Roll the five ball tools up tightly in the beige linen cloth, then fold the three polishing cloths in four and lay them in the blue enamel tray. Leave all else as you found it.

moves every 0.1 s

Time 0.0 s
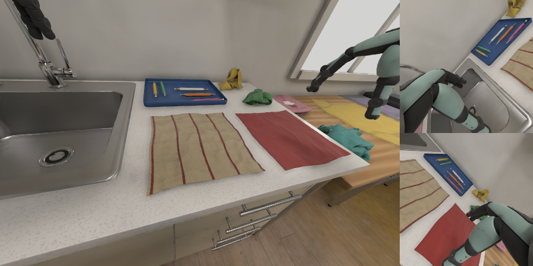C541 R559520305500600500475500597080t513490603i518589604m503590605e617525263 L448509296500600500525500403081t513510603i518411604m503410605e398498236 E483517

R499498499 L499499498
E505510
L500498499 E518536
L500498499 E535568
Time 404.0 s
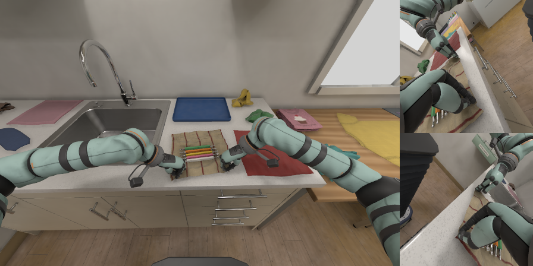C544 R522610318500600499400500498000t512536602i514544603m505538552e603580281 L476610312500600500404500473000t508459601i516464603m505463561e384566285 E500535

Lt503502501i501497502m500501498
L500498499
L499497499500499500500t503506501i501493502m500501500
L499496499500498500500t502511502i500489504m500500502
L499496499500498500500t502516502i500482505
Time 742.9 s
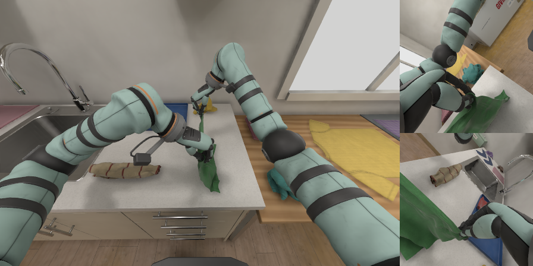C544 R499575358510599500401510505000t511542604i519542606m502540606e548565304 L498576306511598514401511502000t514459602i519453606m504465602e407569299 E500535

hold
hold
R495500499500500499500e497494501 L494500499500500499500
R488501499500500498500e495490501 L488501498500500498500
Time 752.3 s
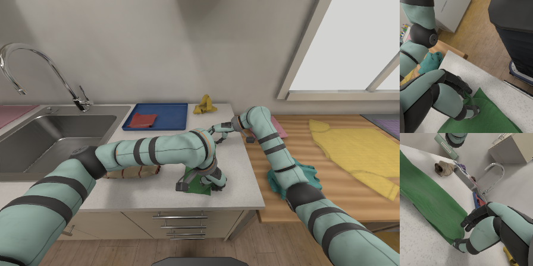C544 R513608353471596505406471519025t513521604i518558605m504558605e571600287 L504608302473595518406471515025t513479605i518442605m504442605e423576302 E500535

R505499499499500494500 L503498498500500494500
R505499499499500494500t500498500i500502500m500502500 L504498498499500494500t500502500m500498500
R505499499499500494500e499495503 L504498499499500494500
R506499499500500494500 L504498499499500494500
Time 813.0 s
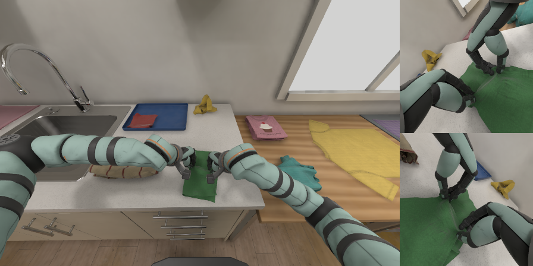C544 R508611319488599497474500597004t514532604i518550606m504546604e581605279 L488608322511599497456502410000t517461602i519451606m504458603e398560297 E500535

R500501502t497489501i498502499m500509502 L500499500
R500501502t498486500i498507499m500514502
R500500502i499505501m500512503 L500499500
R500500502t499485500i500509500m500516502
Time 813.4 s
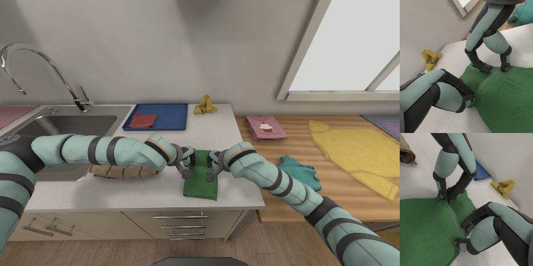C544 R508611320488599497474500597022t512521604i517556605m504555604e581605279 L488609323511599497456502410000t517461602i519451606m504458603e398560297 E500535

R499501503t499488500i500508500m500514502
R499501503t500488500i500509500m500516502
R499501502t500489500i500507500m500516501 L500500500
Rt501490500i501502500m499515501
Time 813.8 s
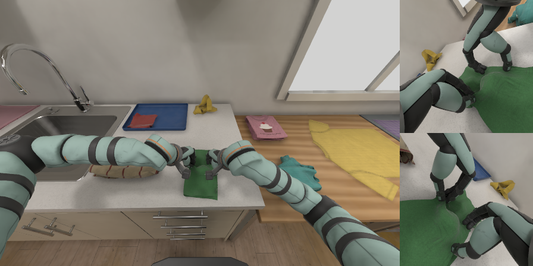C544 R507611321488599497474500597039t512513604i517565605m504563604e580604280 L488609323511599497456502410000t517461602i519451606m504458603e398560297 E500535

Rt501489500i501502500m499516501
Rt501493500
Rt501506500i500497500m500502501
Rt501521499i500489499m500493501
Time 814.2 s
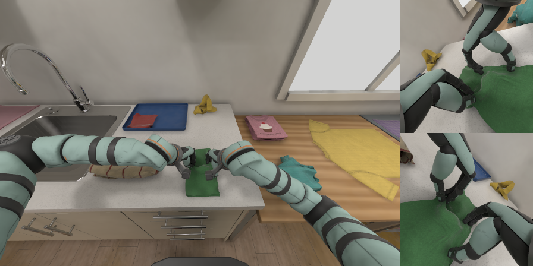C544 R507611322488599497474499597052t513505604i518567605m503573604e580604280 L488609323511599497456502410000t517461602i519451606m504458603e398560297 E500535

Rt502532495i500482497m500488500
Rt502530493i500481496m500487499
Rt502519494i500488497m500490499 L501498499
Rt500502499i500499500m500497500
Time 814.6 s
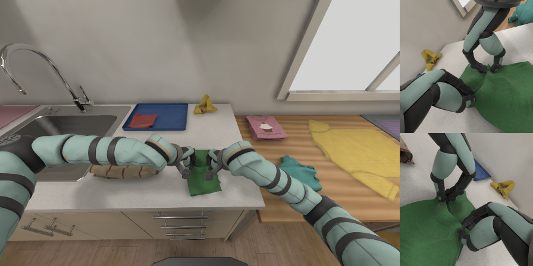C544 R507612321488599497474500597006t515536599i518550602m504559603e580604280 L488609323511599497456502410000t517461602i519451606m504458603e398560297 E500535

Rt499484505i500511503m500506502
Rt498475505i500518503m500510502
R500499499t499478504i500518502m500510503
Rt499486501i500515500m500509502
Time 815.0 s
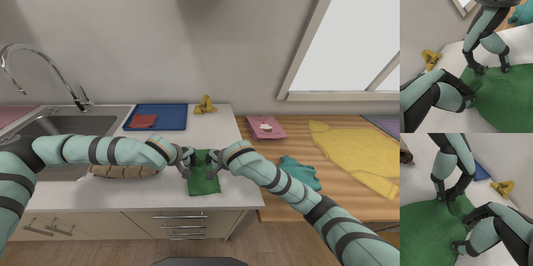C544 R507611322488599497474500597040t513513605i518567605m504565604e580604280 L488609323511599497456502410000t517461602i519451606m504458603e398560297 E500535

Ri500510500m500508502
Ri500502500
R500501499t500499500i500497500m499507502
hold
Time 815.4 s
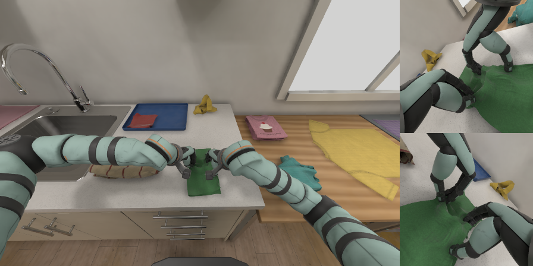C544 R507611322488599498474499597048t513509604i518571605m504569605e580604280 L488609323511599497456502410000t517461602i519451606m504458603e398560297 E500535

Rt500498500i500501500m499509501
Ri500502500m499509501
Rm499509501
Rm500507501
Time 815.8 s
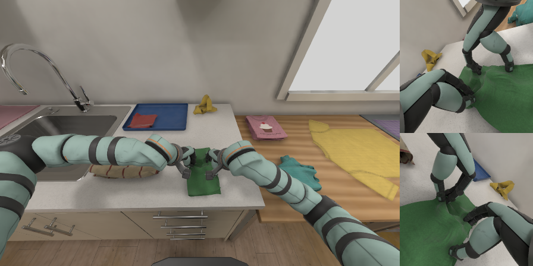C544 R507611322488599498474499597052t512508604i518572605m503573605e580604280 L488609323511599497456502410000t517461602i519451606m504458603e398560297 E500535

Rm500505501
hold
Rm500503501
Rm500502501
Rm500502502
Rm500501502
R500501499m500501502
Rm500500501
hold
Rm500499501
R499499499 L500498499
R499496499 L499497500
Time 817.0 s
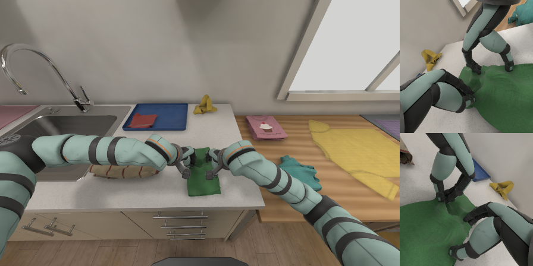C544 R507611322488599498474499597053t512507604i518572605m503574606e580604280 L488609323511599497456502410000t517461602i519451606m504458603e398560297 E500535

R499494500m500499500 L499497500
R500493500t500501500i500498500m500497499 L499497499
R499494501501500500500t500504500i500497500m500498499 L499497499
R499497503t500502500m500498499 L499497499
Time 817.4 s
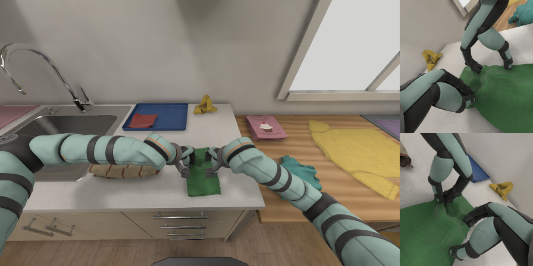C544 R507609322488599498474499597050t513508604i518570605m504571606e580603281 L487608323511599497456502410000t517461602i519451606m504458603e398559297 E500535

R499499503502500500500t500504500i500497500m500498499 L500497500
R498500503t501509499i500494500m500496499 L500497500
R499503502t500499500i500499500m500498500
R500506500t500497500i500501500
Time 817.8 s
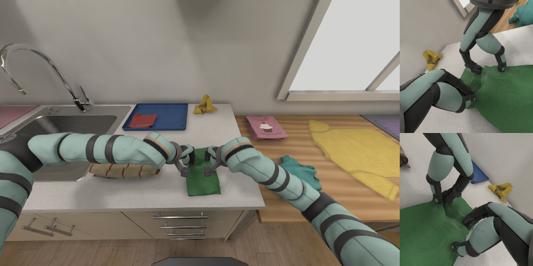C544 R506610324489599499474498597040t513514604i518566605m504568605e579603281 L487607323511599497456502410000t517461602i519451606m504458603e398559297 E500535

R500505499 L500498499
R500503498
R500502498i500501500
R500503499
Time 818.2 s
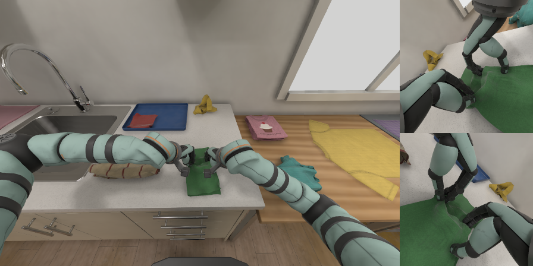C544 R506611324489599500474497597044t513511604i518568605m504569605e580604280 L487607323511599497456502410000t517461602i519451606m504458603e398559297 E500535

hold
Rt500502500i500498500 L500498499
Rt500508500i500495500m500498500
Rt501514499i500491500m500496500
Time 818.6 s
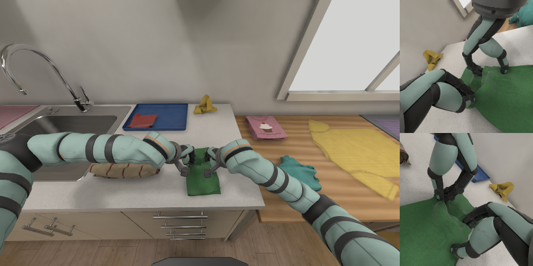C544 R506612324489599499474498597044t513511604i518567605m504568605e580604281 L487607323511599497456502410000t517461602i519451606m504458603e398559297 E500535

Rt501515498i500491499m500495500
Rt501519496i499488498m500492499
Rt500511498i500492499
R501502498t500505499i500496499m500495500
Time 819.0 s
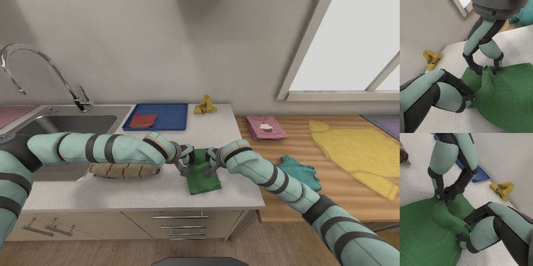C544 R506612324489599500474497597016t514529602i517554604m504561603e580604280 L487607323511599497456502410000t517461602i519451606m504458603e398559297 E500535

R501501497t500499501i500499500m500497501
Ri500501500
Rt499496502i500502501 L500498499
Rt499492502i500503501m500501502
Rt499495502i500503501m500502502
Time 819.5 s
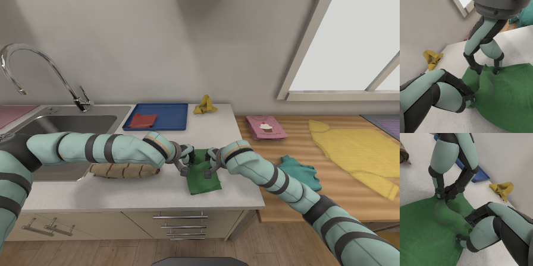C544 R507612324488599500474497597017t513527603i518556605m504559604e580604280 L487607323511599497456502410000t517461602i519451606m504458603e398558297 E500535

Rt500501500i500499500m500501501 L501498499
Rt500505499i500496499m500500501
Rt500503500i500497500
Rt500503499i500498499
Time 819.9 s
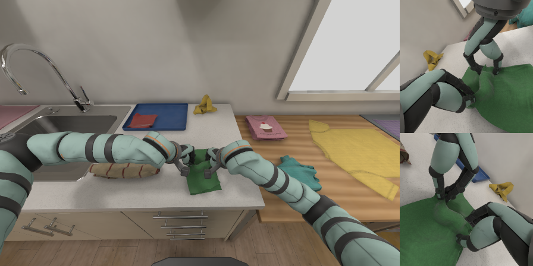C544 R507612324488599500474497597014t513529603i518553604m504559604e580604280 L487607323511599497456502410000t517461602i519451606m504458603e398558297 E500535

R500502498t500509497i500494499m500497500
Rt501515494i500491497m500494499
Rt502522490i499486495m500491498
Rt503521490i499487495m500491498 L500498499
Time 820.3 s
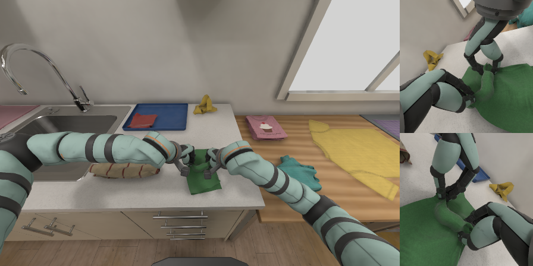C544 R506612324488599500474497597004t513535601i517549603m504554603e580604280 L487607323511599497456502410000t517461602i519451606m504458603e398558297 E500535

R501501499t503520490i499487495
Rt503521489i500486494m500494498 L500498500
hold
Rt503520490i500486495m500494499
Rt503521490
Rt503522488i499484493m500493498
Rt503523488m500492498
Rt503524488i499483493
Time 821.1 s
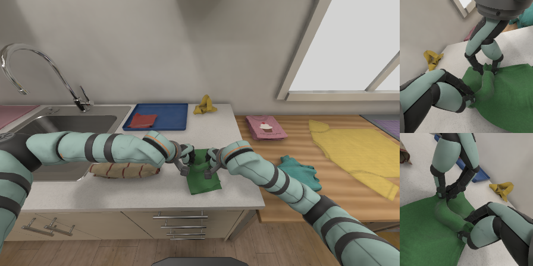C544 R507612324488599500474497597002t513535602i518548604m504552603e580604280 L487606323511599497456502410000t517461602i519451606m504458603e398558297 E500535

R501501498
Rt503524487 L501498499
Rt503525487i498482492m500491497
Rt503525486
hold
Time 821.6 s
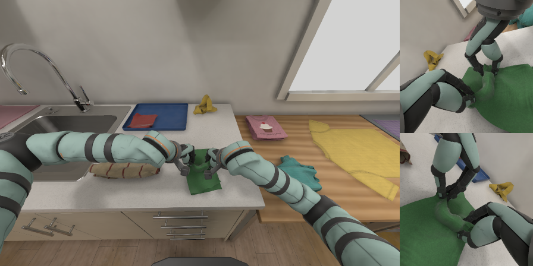C544 R507612323488599500474497597002t514535603i520548605m503552604e580604280 L487606323511599497456502410000t517461602i519451606m504458603e398558297 E500535

hold
Rt503526486
L500498500
R501497499 L499494499
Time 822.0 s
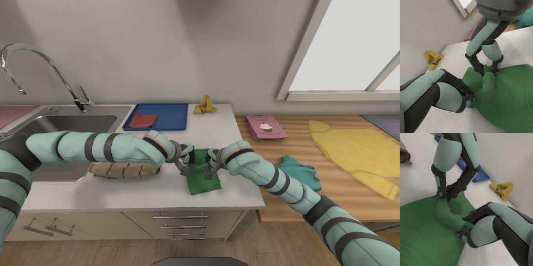C544 R507612323488599500474497597001t514536603i520548605m503550603e580604280 L487606323511599497456502410000t517461602i519451606m504458603e398558297 E500535

R501493499i497482491m501492497 L499489499
R501491500 L499487499
R501489499i498481491 L499487499
R500485498 L500485499
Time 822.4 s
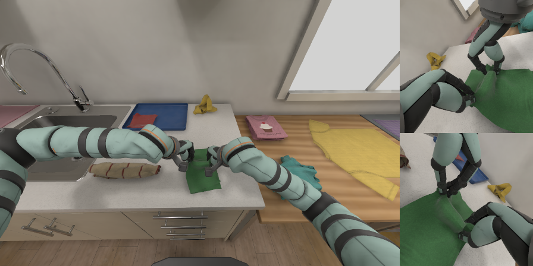C544 R507609323488599499474498597000t512536603i516549605m504549603e580603281 L486601323511599497456502410000t517461602i519451606m504458603e397554296 E500535

R500482499 L500482499
R500482499 L500481499
R500482499e497491508 L500481499
R501481499e497490508 L500481498
